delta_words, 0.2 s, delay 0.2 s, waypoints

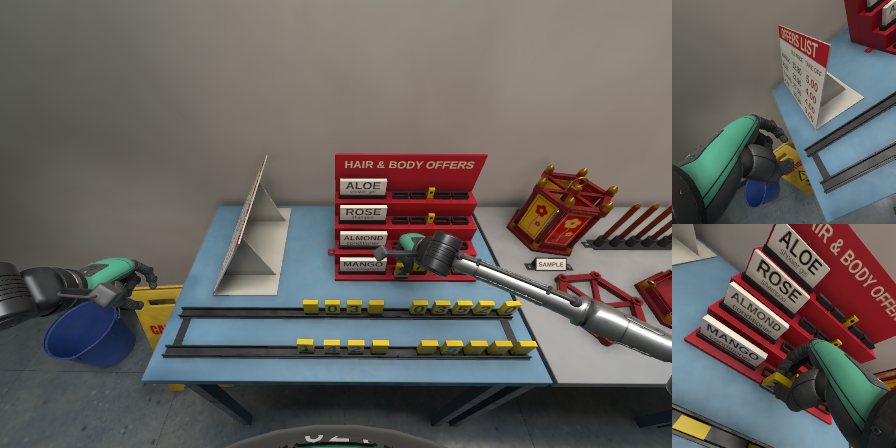R 171 574 406, 0 100 3, 2 -3 100, 7, tips 15 36 124, 24 57 125, 6 57 125, -10 41 57, -21 41 52. L -378 483 263, 0 100 0, 0 0 -100, 5, tips 15 -39 124, 21 -82 125, 6 -37 72, -10 -40 66, -22 -39 60. Base. Head 0 46. Camera 669, 0 72 69, 100 0 0

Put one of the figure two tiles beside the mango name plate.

R right 9 down 7 away 40 tipaway 1 cw 1 close 7t501513496i499493498m499494497r500500500l501499501 L right 1 tipaway 1 close 1t500499499i500500500m500500500r500499499l500500500 B500499500
